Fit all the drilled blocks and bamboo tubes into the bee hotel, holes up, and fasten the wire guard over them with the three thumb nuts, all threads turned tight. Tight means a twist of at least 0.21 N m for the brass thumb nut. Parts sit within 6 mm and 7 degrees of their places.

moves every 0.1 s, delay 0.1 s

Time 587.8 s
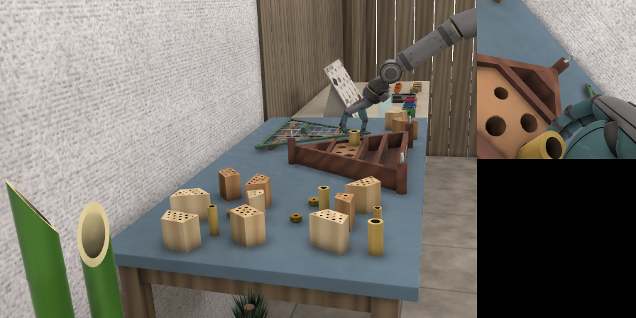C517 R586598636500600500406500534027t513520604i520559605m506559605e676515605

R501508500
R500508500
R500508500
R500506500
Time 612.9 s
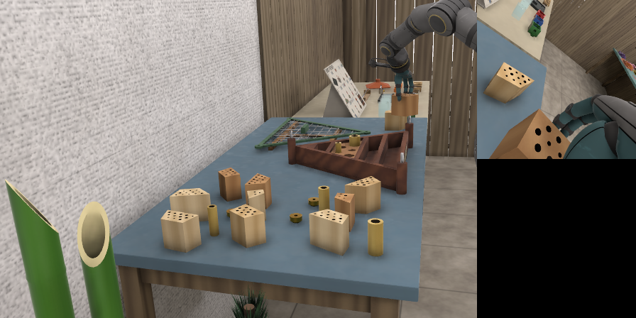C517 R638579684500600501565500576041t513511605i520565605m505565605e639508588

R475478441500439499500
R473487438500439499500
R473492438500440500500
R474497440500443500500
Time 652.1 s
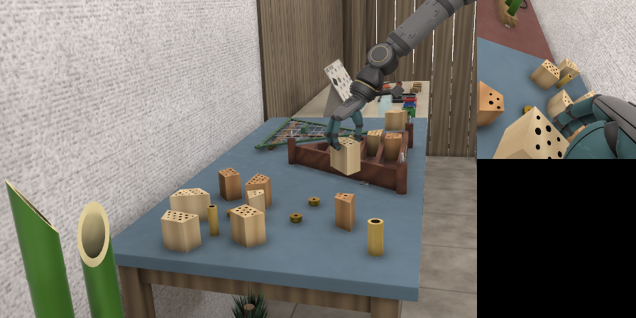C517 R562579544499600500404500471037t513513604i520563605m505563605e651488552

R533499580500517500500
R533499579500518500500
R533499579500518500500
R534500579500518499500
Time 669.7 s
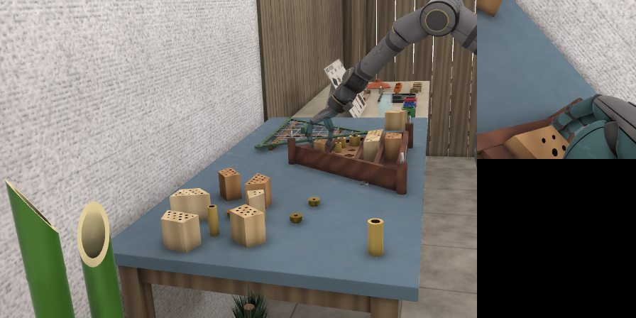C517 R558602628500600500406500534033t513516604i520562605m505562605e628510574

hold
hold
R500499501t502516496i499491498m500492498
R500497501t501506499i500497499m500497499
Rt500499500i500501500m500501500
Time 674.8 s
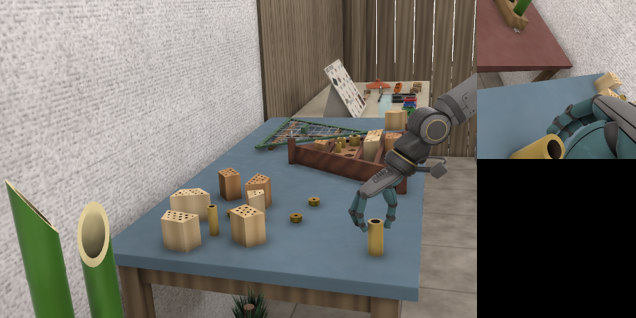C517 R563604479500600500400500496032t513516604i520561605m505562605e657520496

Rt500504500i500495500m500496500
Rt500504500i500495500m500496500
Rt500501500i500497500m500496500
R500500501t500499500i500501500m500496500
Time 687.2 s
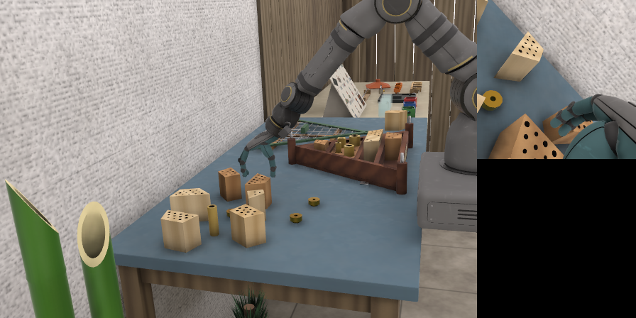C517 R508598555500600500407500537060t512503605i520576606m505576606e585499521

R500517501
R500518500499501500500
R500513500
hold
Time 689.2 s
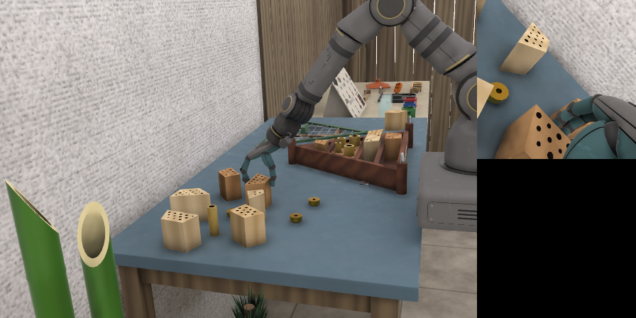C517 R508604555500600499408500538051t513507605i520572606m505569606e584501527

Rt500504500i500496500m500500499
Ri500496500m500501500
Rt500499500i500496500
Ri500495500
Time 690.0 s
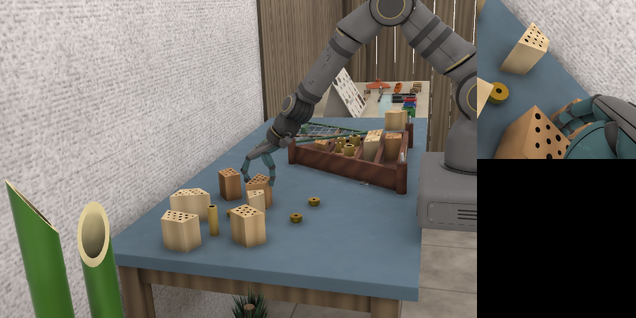C517 R508604555500600499408500538044t512510604i520566605m505567605e584501527

R504492502500505500500t501522496i499487498m500489498
R509485503500511500500t501522496m500489498
R521482505500523500500
R533483508500535500500e499500420
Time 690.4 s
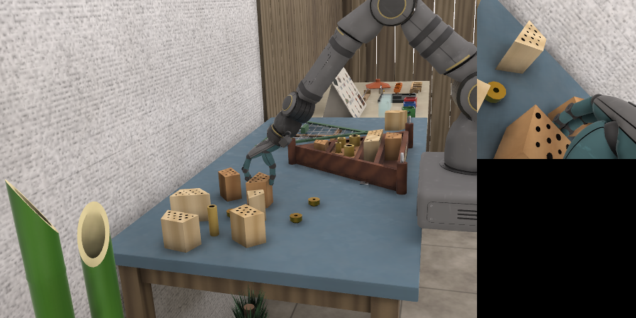C517 R510602555500600499410500544041t512511604i520565605m506565605e584499520

R544484513500546500500e497514404
R552484516501553500500
R556482519502558501500
R557479519503561501500
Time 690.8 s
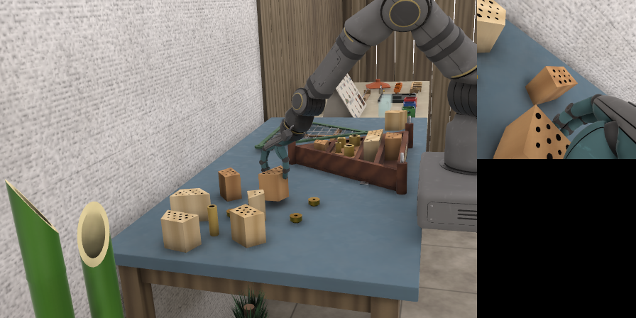C517 R521600558501600498433503574041t512511605i520565605m506565605e583502499

R557479519503562501500
R559481519503562501500
R560484519502563500500
R562486519501563499500
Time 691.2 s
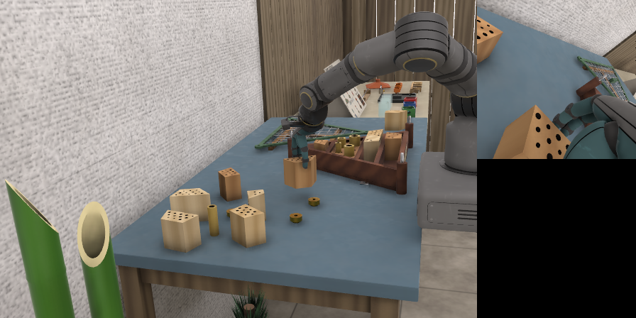C517 R538595563499600499490501600041t512511605i520565605m506565605e582520475

R562487519501563499500e480537505
R563488519500563499500e476529517
R563488519500563499500
R563488518500562499500
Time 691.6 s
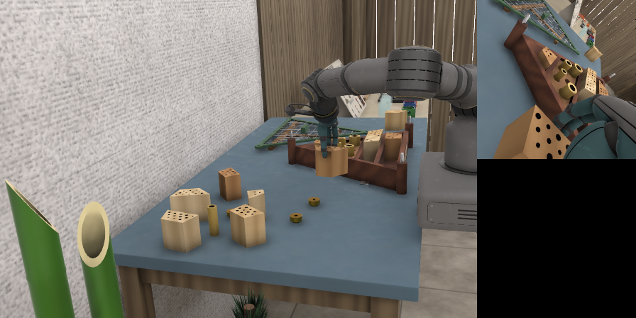C517 R557590569498600500553501585041t512511605i520565605m506565605e577532474

R563488518500562499500
R563489518499562498500
R562490519499562499500e474505559
R561491518499561499500t503523496m499489497e477506565
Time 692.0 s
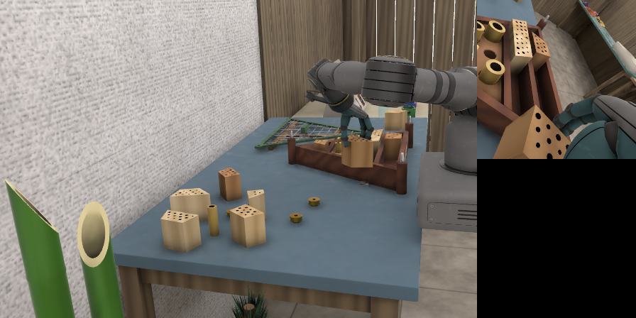C517 R576587574499600501594501535041t512511605i520565605m506565605e569535485

R554496516499553499500
R544502513500540499500
R530505509500526499500
hold
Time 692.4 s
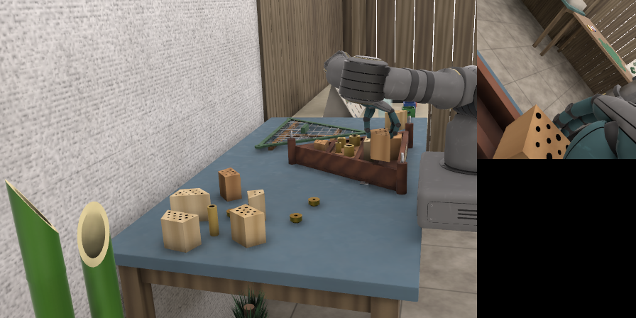C517 R593585579500600500597500477041t513511605i520565605m505565605e563536504

R507502502
hold
hold
hold
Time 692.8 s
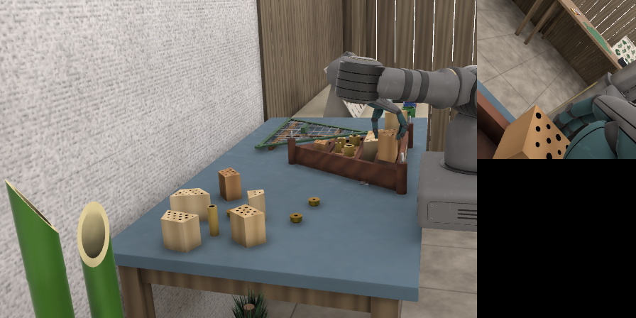C517 R597587580500600501594500466041t513511605i520565605m505565605e562537509

hold
R501501499499499501500
R501502498498498501500
R501504498
R500505499
R500507500t501523495
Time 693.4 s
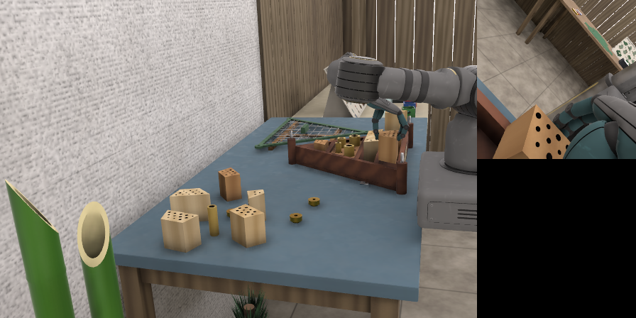C517 R597587580500600499594500467041t513511605i520565605m505565605e562537508

R500507500
R500507500
R500507500
R500507500
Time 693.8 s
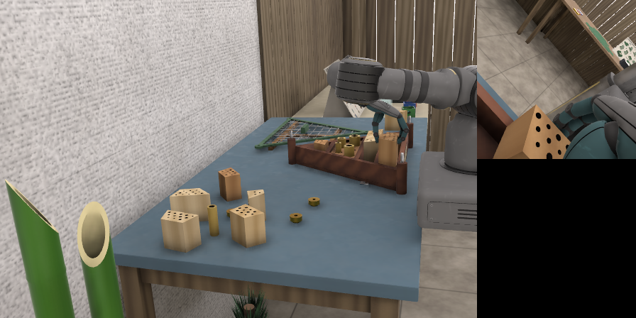C517 R597589580499600499595500468041t513511605i520565605m505565605e562537508

R500507500
R500507500
R500507501
R500507501
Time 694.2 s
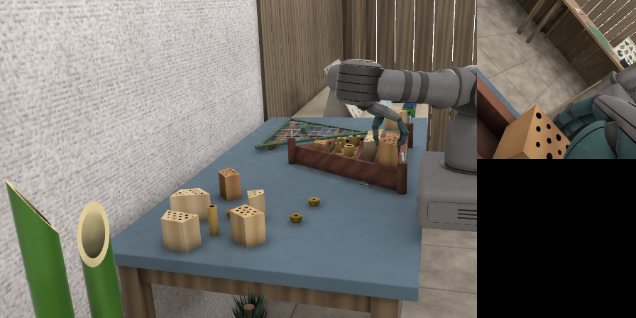C517 R597592579499600499595500468041t513511604i520565605m505565605e562538508

R500507501
R500507500
R500507500
R500507500
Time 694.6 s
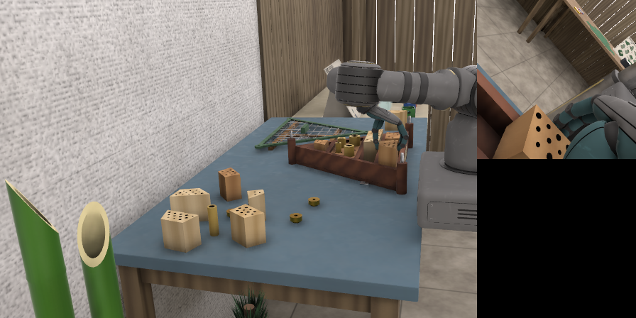C517 R597594579500600499595500468041t513511604i520565605m505565605e562539509

R500507500
R500507500
R500507500
R500507501
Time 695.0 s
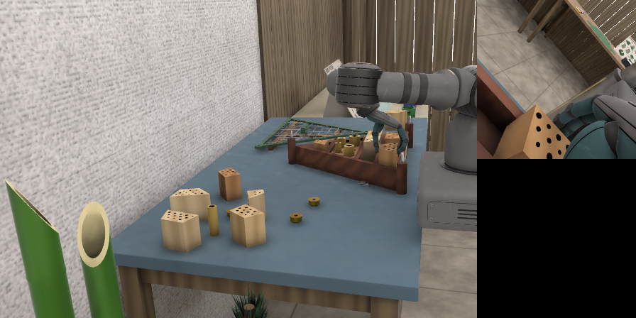C517 R597596579499600499595500468041t513511604i520565605m505565605e561540509

R500507501
R500507501t500522496
R500507500
R500507500
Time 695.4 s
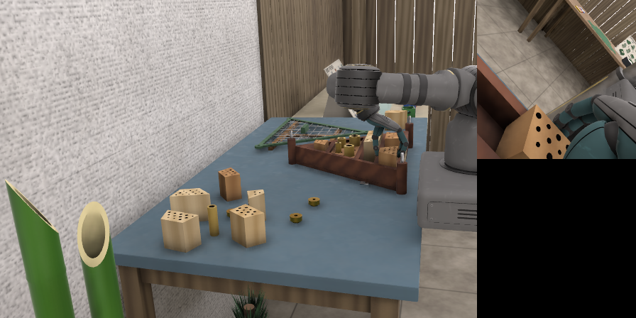C517 R597599579499600499595500468041t513511604i520565605m505565605e561541509

R500507500
R500507500
R500507500
hold
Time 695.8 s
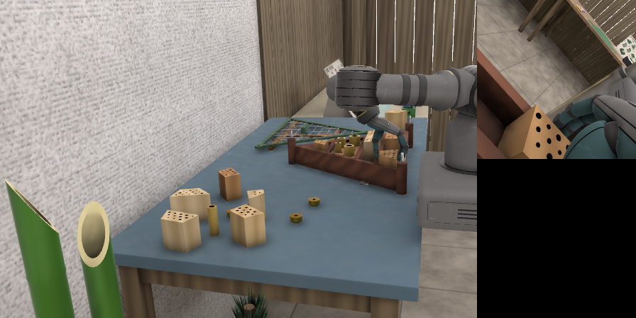C517 R597601579499600499595500467041t512511605i520565605m505565605e561541509

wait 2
R500500500t500516498i499492499m500492498
R500498501t500505500i500498500m500498500
Rt500499500i500501500m500501500
R500496500t500499500i500502500m500502500
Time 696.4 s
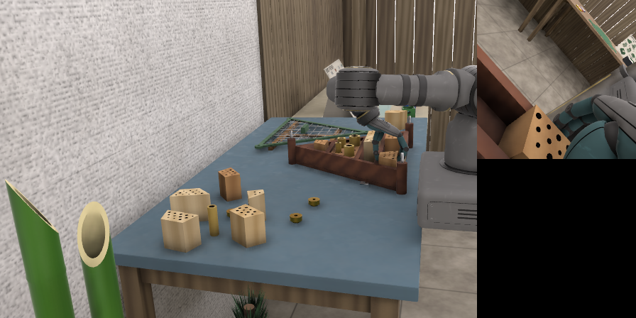C517 R597602579499600499595500467042t512510605i520565605m505565605e561542509

R498487499500499500500t500499500i500502500m500502500e501497496
R494478496500495500500t500498500i500502500m500502500e502494488
R476475487500485500500t500497500i500503500m500503500e505494468
R457478477500473500500e511491447
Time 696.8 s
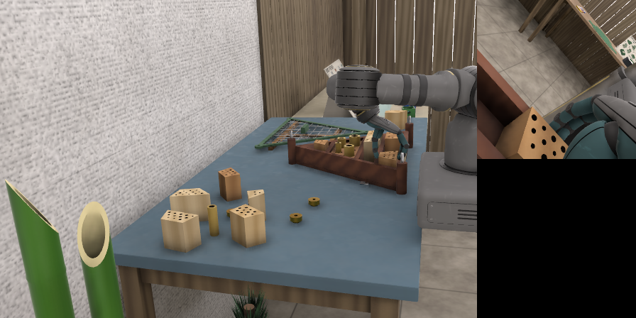C517 R597599579499600499595500469047t512508605i520568605m505568605e561541508

R440486467500464500500t500499500i500502500e517494435
R431492462500459500500t500501500m500501500
R427497459500457500500
R426499458500456500500
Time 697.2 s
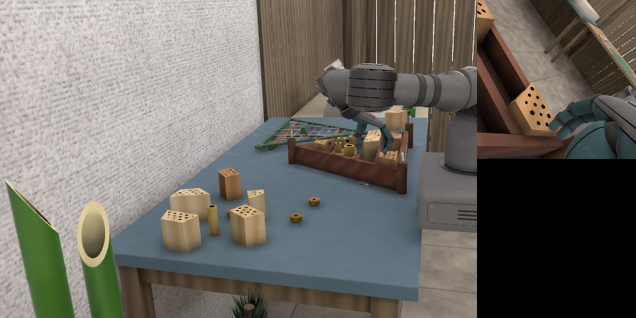C517 R579593570500600499600500506051t512506605i520570605m505570605e567539486

R425500458500455500500t500501500
R426500458500455500500e526500461
R425500458500455500500e523501469
R425500458500456501500e519501476
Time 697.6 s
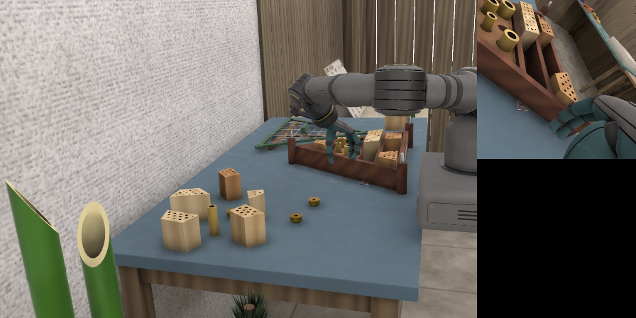C517 R559593558501600500589500546050t512507605i520570605m505570605e574538476

R425500458499456501500e515502482
R426499459499456501500t500502500i500497500m500497500e512500487
R426500459499456501500t500508500i500495500m500495500
R426500459500456501500t500504500
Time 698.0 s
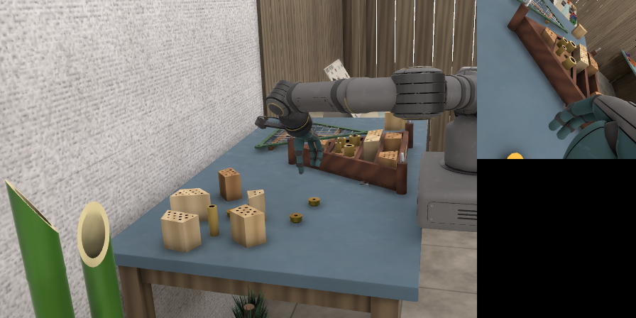C517 R536593546501600500559500581050t513508605i520570605m505570605e579539469

R425499459500456501500t500504500i500495500m500495500
R425499459500455501500t500504500i500496500m500496500
R425499459500455501500t500503500i499498500m500499500
R426500459499455501500t501510498i499495499m500496499
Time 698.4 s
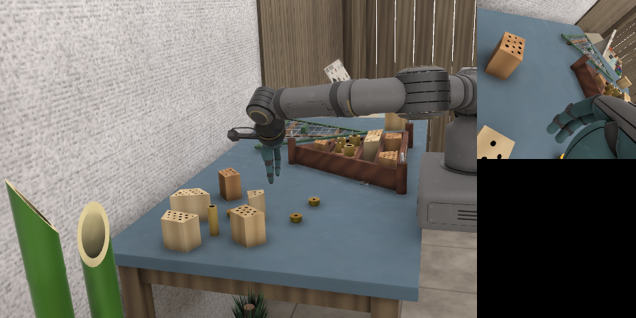C517 R513593533501600500516500599038t513513605i520564605m505564605e580538468

R427502460499456501500t500501500i500499500m500499500e485504516
R430506463499459501500t500507498i500495499m500496499
R443512471499467501500t500498500i500501500m500501500
R459517480499477501500t500498500
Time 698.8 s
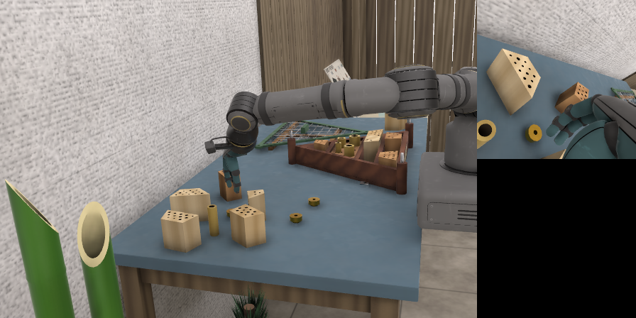C517 R490594520501600500469500595030t513518604i520561605m505561605e576539473

R477514489
hold
Rm500500501
R499501501
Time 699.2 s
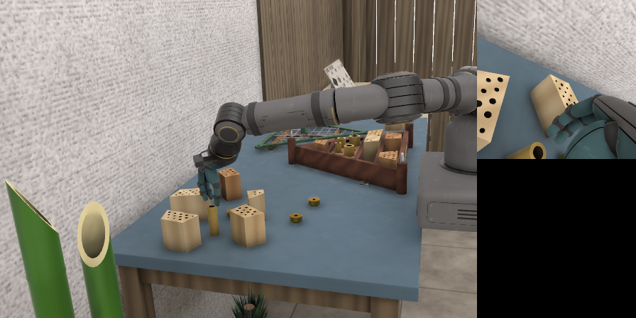C517 R480598514501600500451500587032t513517604i520562605m505562605e572542477

hold
hold
R500506502500500501500
R500512503
R500517503
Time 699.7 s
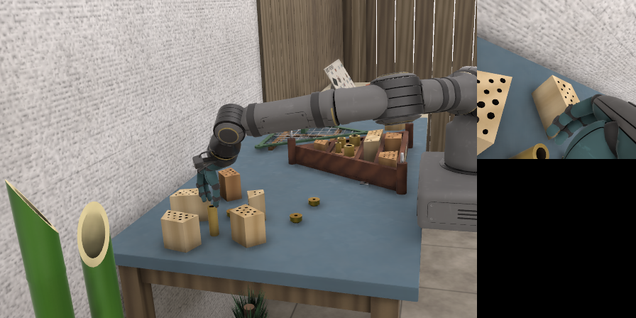C517 R480599514500600500451500587032t513517604i520562605m505562606e572543478

R500518502
R500514502
hold
hold
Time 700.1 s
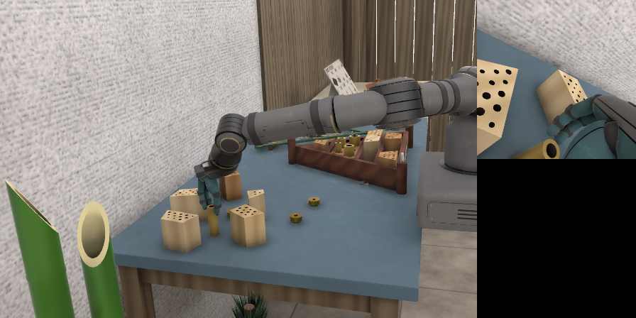C517 R480604515500600500451500587032t513517604i520562605m505562606e571545478

hold
hold
R501499500
R502499499t500502500i500498500m500496499
Rt500504500i500496500m500494499
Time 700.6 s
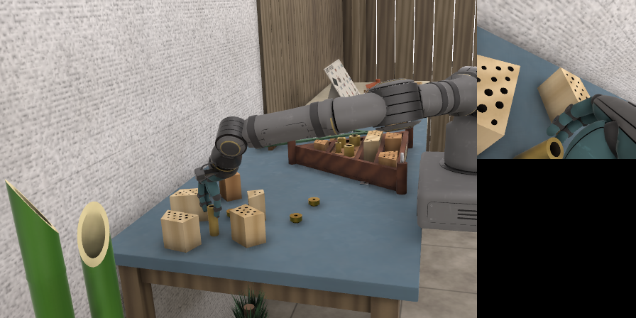C517 R480605515500600500451500587032t513517604i520562605m505562606e571545478

Rm500495500
Rt500504500i500496500m500496500
Rt500503500i500496500m500496500
Rt500503500m500495500
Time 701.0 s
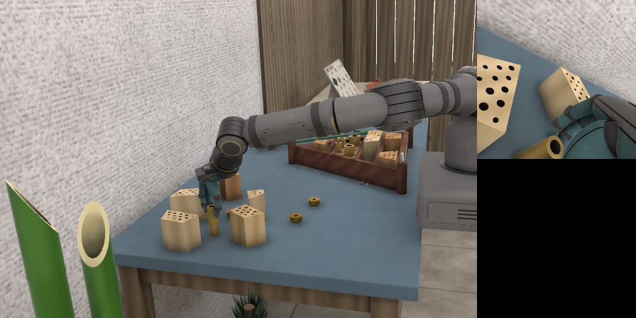C517 R480605514500600500451500587022t513521604i520557605m505556605e572545477

Rt500503500i500496500m500495500
Rt500503500i500496500m500495500
Rt500499500m500499500
Rt500501500i500501500
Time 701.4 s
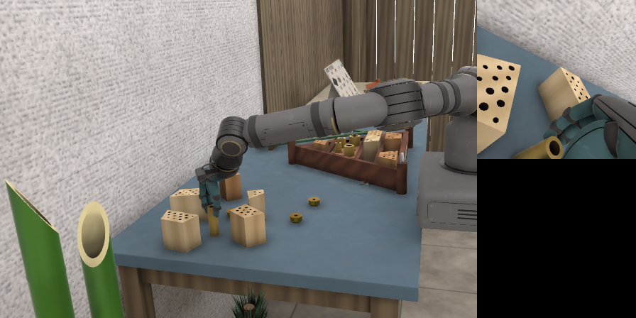C517 R480605514500600500451500587017t513523604i520553605m505552606e572545477

Rt500507498i500499499m500497498
Rt501513497i499496499m500495498
R500498501t501515496i499493498m500493497
R500488501
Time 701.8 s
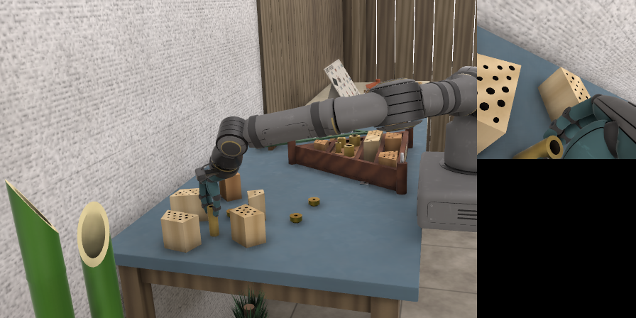C517 R480605514500600500451500587015t513524604i520553605m505551605e572545477

R501474502i499493498m499492497
R504455504
R510442510500501500500
R523442525501503500500e514466491
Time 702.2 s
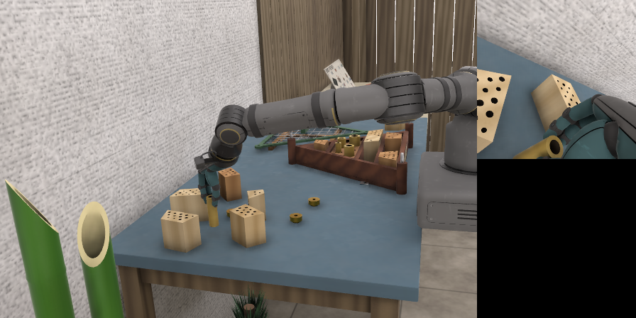C517 R480597515499600500451500587014t513525604i520553605m505551605e572542477

R537452540500505500500e519466488
R549466554500505500500e521468487
R555479560500506500500e520468491
R559489563500506499500e517470496
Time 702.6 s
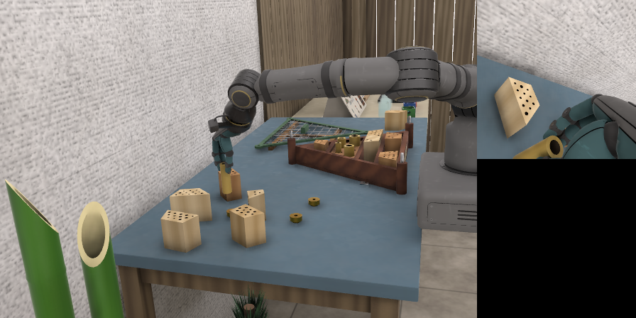C517 R491582526499600500454500589014t513525604i520553605m505551605e577531474

R560495565501506499500e514471501
R561498565500506499500e511472506
R560499565500505499500
R560500565500505499500
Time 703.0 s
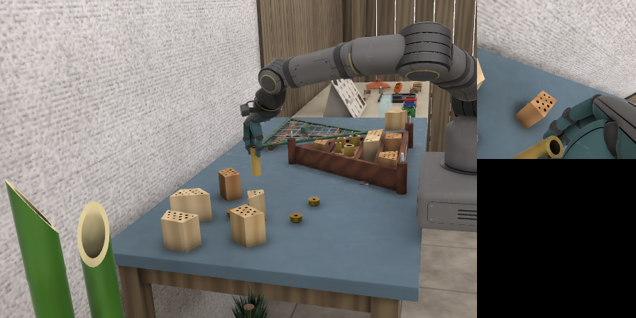C517 R509580545499600500460500592014t513525604i520553605m505551605e582521473

R560500565501506499500
R560500565501506499500
R560500564500506500500
R560500564500506500500e502471538
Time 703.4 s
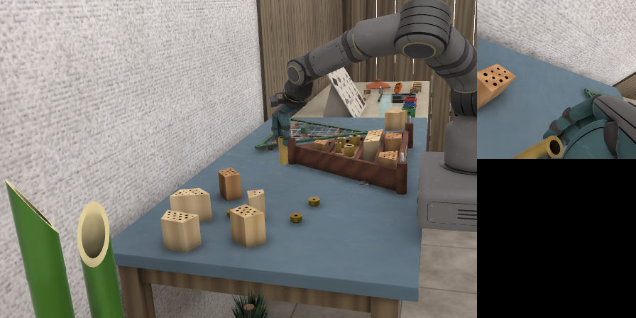C517 R527580565500600500465500594014t513525604i520553605m505551605e584512480

R560500564500506500500e502472543
R560500565500506499500e503474547
R560500565500506499500t499513496m500494497e506475553
R560499565500505500500e509477556
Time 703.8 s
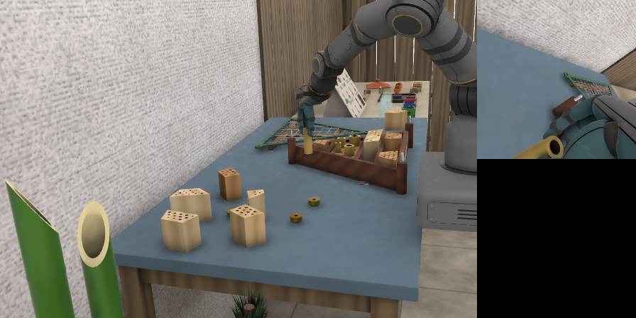C517 R545580585500600500471500596014t513525604i520553605m505551605e584503493

R560499565501505500500e512480558
R559499564501505500500
R559500564501506500500
R558503563501506500500
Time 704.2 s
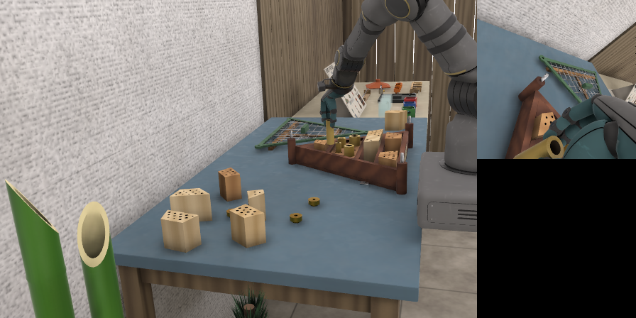C517 R564580604500600500476500597014t512525604i520553605m505551605e587496510

R555508560500506500500
R542517545
R527523529
R514520514
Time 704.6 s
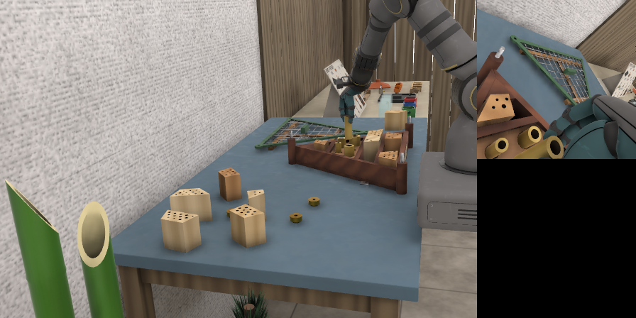C517 R579583621500600500481500598014t512525604i520553605m505551605e592495528

R506513505501501500500
hold
R500502500
hold
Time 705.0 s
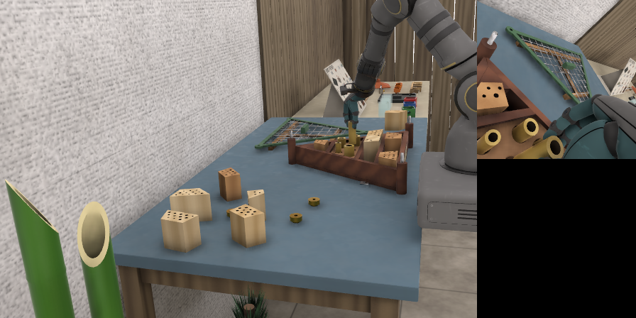C517 R582588623500600500482499598014t512525604i520553605m505551605e593496534

hold
Rt502513496
hold
hold
R499499500
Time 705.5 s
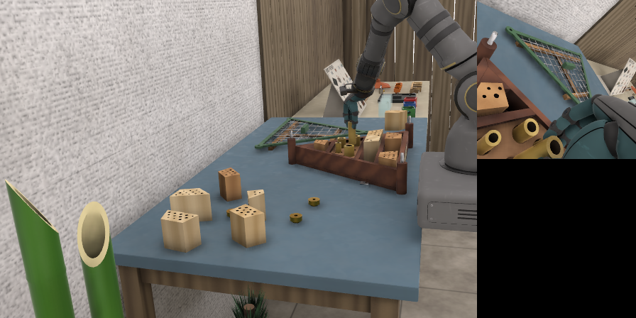C517 R581588623500600501482499598014t513525604i520553605m505551605e593496534

hold
hold
hold
hold
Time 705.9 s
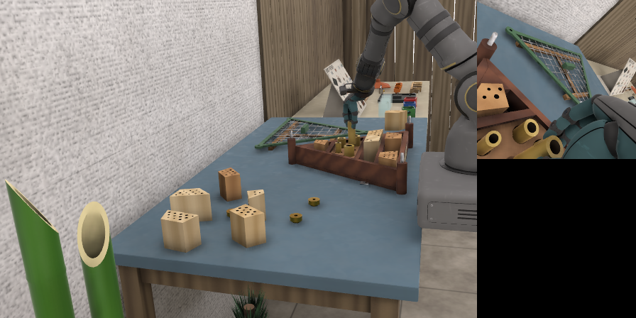C517 R581588623500600501483499598014t513525604i520553605m505551605e593496533

R500502501499500502500
R501504501499500503500
R501506501
R501507500
R500507500
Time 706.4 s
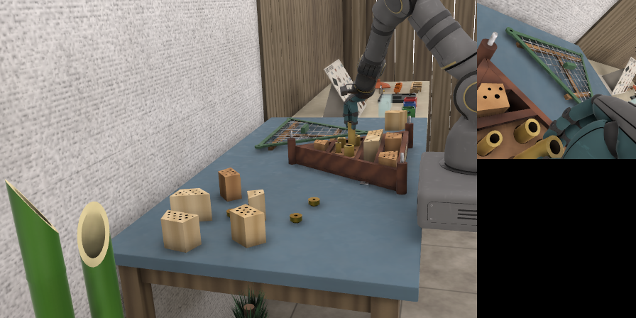C517 R581589623498600500482500598014t513525604i520553605m505551605e595496535

R500507500
R500507500
R500508500
R500508501
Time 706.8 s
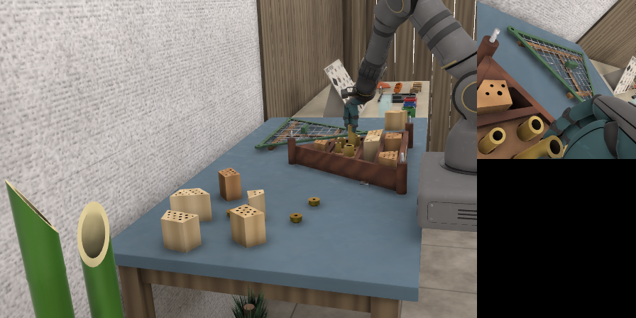C517 R581591623497600500482500598014t513525604i520553605m505551605e596496537

R500508501
R500507501
R499507500
R500507500t500513496i499493498m500494498
